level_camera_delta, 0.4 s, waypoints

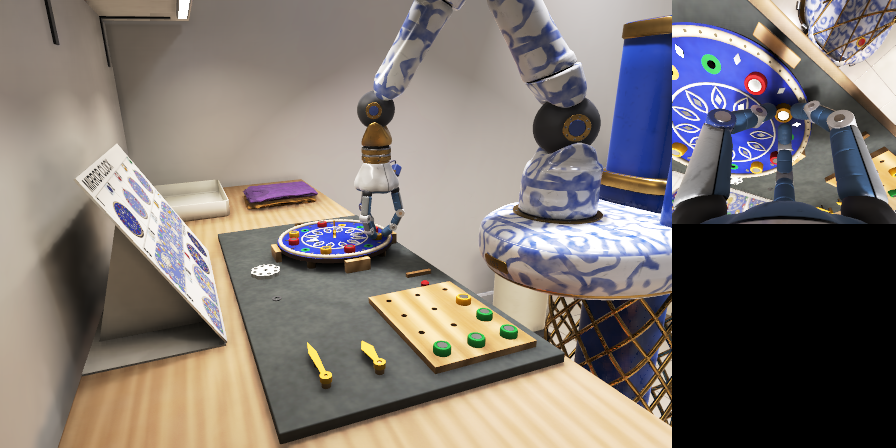R 75 296 901, -1 100 0, 45 0 -89, 20, tips 0 -19 144, 15 9 145, -15 10 145. Base. Camera 1176, -1 29 96, 100 4 0

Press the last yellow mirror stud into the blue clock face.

R520469451499500500510t500495502i506503501m495502502 B500500500
